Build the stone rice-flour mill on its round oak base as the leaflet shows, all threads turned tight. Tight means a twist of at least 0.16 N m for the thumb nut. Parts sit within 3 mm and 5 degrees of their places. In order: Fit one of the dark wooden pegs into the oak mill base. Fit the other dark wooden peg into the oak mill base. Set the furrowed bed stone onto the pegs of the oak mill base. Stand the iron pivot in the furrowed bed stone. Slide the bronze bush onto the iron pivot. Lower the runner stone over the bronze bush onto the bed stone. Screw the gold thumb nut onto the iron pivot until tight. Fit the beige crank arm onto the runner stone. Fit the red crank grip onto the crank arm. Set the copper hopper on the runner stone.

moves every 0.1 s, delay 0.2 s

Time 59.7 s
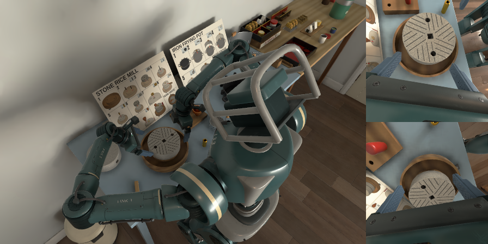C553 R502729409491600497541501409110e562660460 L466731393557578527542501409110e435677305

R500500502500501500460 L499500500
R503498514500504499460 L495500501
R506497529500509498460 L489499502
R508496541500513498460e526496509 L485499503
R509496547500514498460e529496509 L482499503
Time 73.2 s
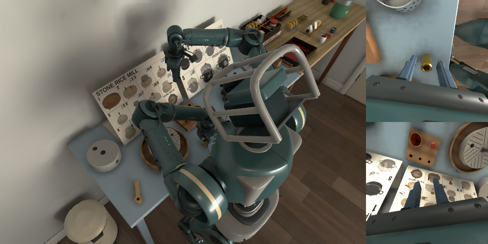C553 R498694457501600500473500404028e572648461 L532755410500600500551500414041e475664379

hold
hold
hold
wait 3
L498488500
L493476499
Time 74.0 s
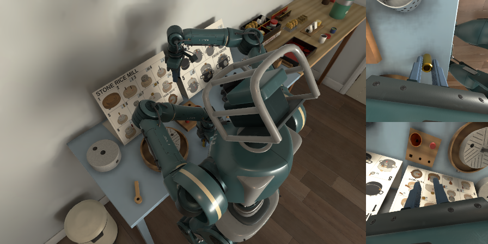C553 R498694457501600500473500404028e572648461 L532755410500600500551500414021e475664379

L483466497
L474461495
L468459494e475473474
L466460494e475475471
L464461494e476479469
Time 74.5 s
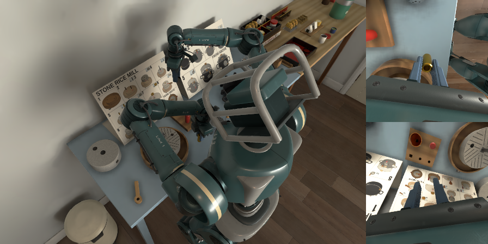C553 R498694457501600500473500404028e572648461 L523740408500600501550500414021e468656373

L463462494
L463462494
L463463494499500501500
L461466493
L460471493
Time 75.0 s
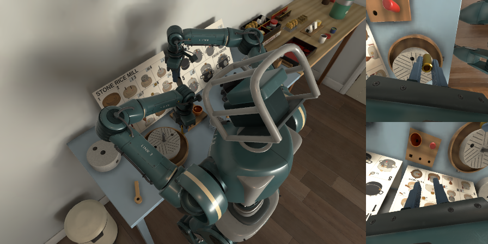C553 R498694457501600500473500404028e572648461 L504718405500600501550500414021e454644355

L461483493
L465496494
L475508496
L486515498
L495511499
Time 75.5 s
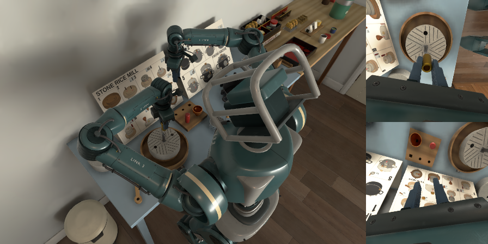C553 R498694457501600500473500404028e572648461 L484709401500600500550500414021e446643339

L499503500
hold
hold
L501500501
L504501501e502497502
L505502501e503497503
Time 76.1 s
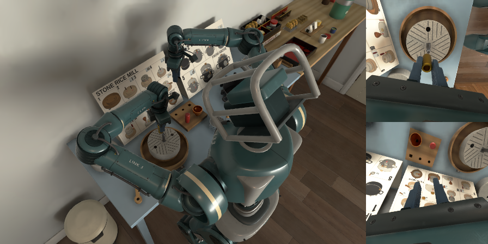C553 R498694457501600500473500404028e572648461 L481712400500600500550500414021e444645337

L505502502
R500500500 L504502502
L503503501
L502504500
L501505500
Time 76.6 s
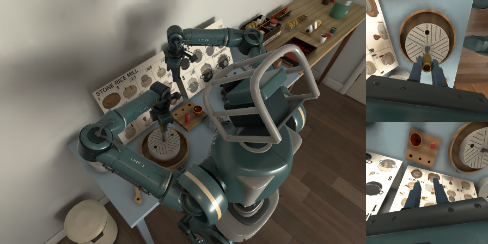C553 R498694457501600500473500404028e572648461 L484714401500600500550500414021e445644339

L500505500
L500506500
L500506500
L500506500
L500505500
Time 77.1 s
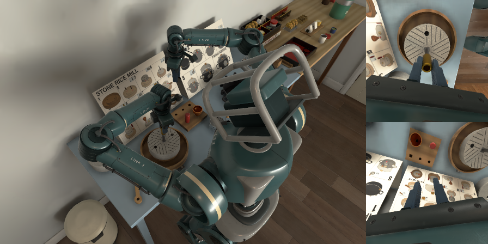C553 R498694457501600500473500404028e572648461 L484717401500600500550500414021e445646340

L500505500
L500505500
L500505500
L500504500
hold
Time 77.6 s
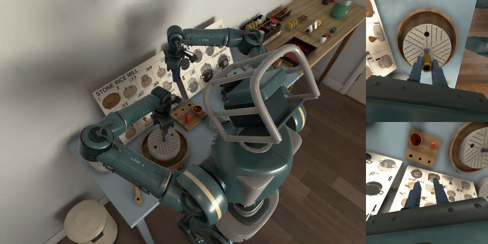C553 R498694457501600500473500404028e572648461 L484720401500600500550500414021e445647341

hold
hold
L500506500
L500513500
L501517500
L501517500
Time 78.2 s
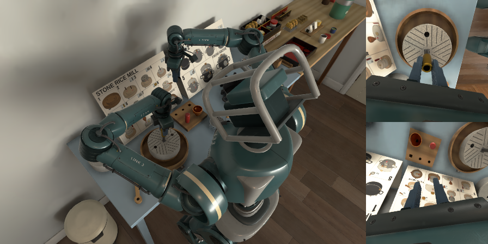C553 R498694457501600500473500404028e572648461 L484721401500600500550500414021e445648341

L501516500
L501514500501501499500
L501509500
hold
hold
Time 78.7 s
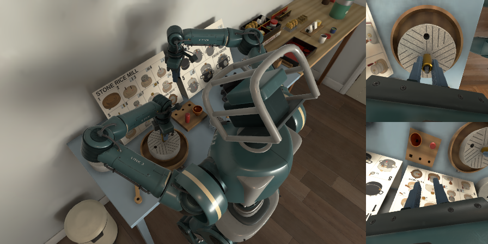C553 R498694457501600500473500404028e572648461 L484730401500600500550500413021e444653343

L500500500500500500500
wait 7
R500500500500500500540 L500500500500500500540
R500500500500500500540 L500500500500500500540
R500500500500500500540 L501500500500500500540
R500500500500500500540 L501500501500500500540
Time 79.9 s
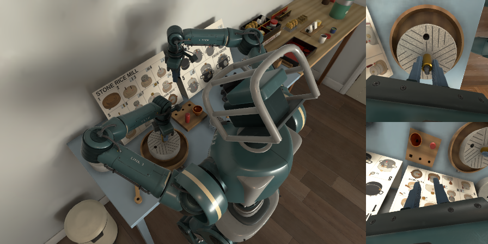C553 R498694457501600500473500404033e572648461 L484731401500600500550500413026e444653343

R500500500500500500540 L500500501500500500540
R500500500500500500540 L500500500500500500540
R500500500500500500540 L500500499500500500540
L500500500500500500539
hold
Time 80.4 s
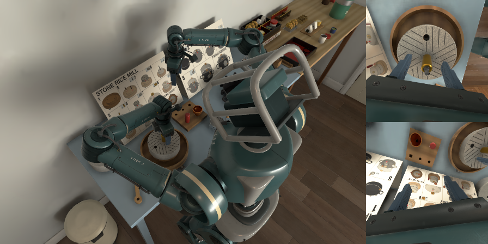C553 R498694457501600500473500404078e572648461 L484731401500600500550500413071e444653343

hold
hold
hold
hold
hold
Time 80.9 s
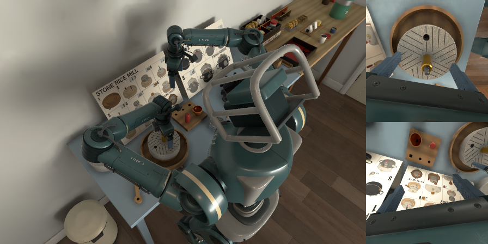C553 R498694457501600500473500404109e572648461 L484731401500600500550500413110e444653343

L500499500
L500491500
L500479500
L496472499500502499500
L490473499500506499500
L476485498499509499500
L459501497499510499500
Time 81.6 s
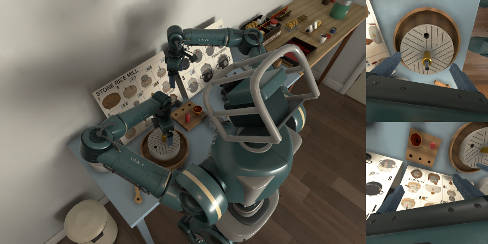C553 R498694457501600500473500404109e572648461 L484724401500600500549500413110e444650341

L449512496500510498500
L446515495500510498500
R492505492500500502500 L446514496500510499500e492512481
R480514481500499506500 L447513496500510499500
R471521471501498509500 L446514496500511499500
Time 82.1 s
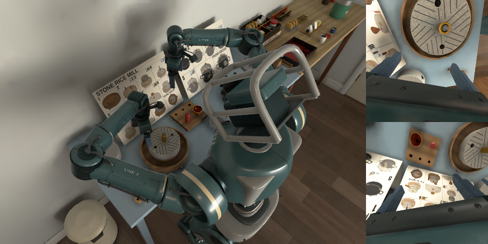C553 R498694457501600500473500404109e572648461 L462724399503600500532499405110e439655329

R466523467502498510500 L446514496500511499500
R465524465502498510500 L447513496500510499500
R465525465501497510500 L447513496500510499500
R466525466501497510500 L447514496500510499500
R466524466501498510500 L447514496501510499500
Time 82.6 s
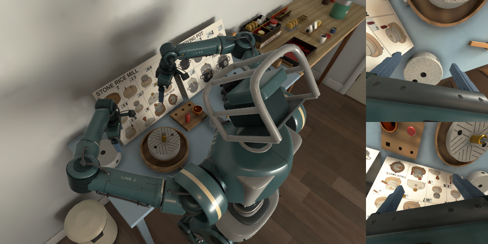C553 R483704442486599502476498403109e564652459 L433731396506600499513499401110e436662324

R465523466502498511500 L449515497501510499500
R465524466502498511500 L450516497500510499500
R465524466502498510500e474509483 L459519498500508499500
R466523467502498510500 L473521499501505500500
R466523466502497510500 L486516500501503500500
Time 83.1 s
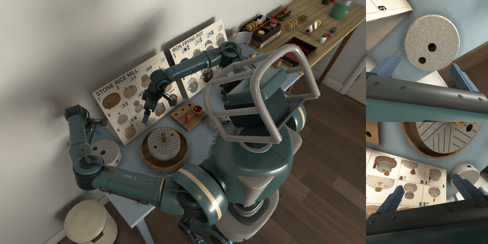C553 R464718423467594503481497402109e550659453 L404739393509600499495499400110e437671331

R465524465502497510500
R466524466502498511500
R466523466502498511500 L500500501500500501500
R467524468503499510500 L500500500
R468526470503499509500
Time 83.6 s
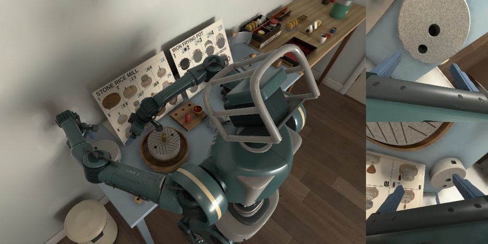C553 R445731404450587505486497401109e535667440 L396745393509600499490500401110e439677338

R475525476502499507500
R484524485501499505500
R492517494501500503500
R497507498
hold
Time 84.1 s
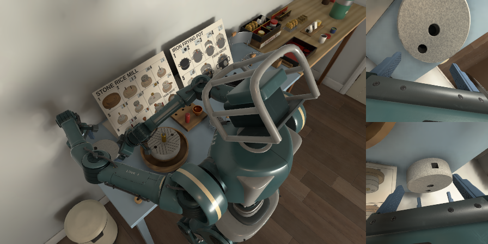C553 R431744390438579506489499401109e525679425 L396745393509600499490500401110e439677337

hold
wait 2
R500500501
R500500502
hold
hold
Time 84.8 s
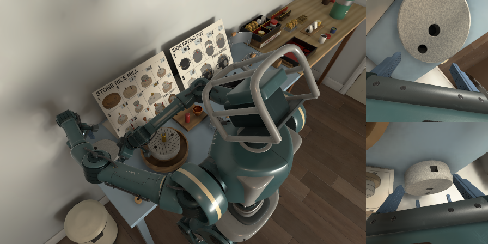C553 R430746390437578507489500401109e525680424 L396745393509600499490500401110e439677337

hold
R499502500 L500502500
R499504500500499500500 L499504500
R499505501 L499505500
R499505501 L499505500
R499506500 L499505500
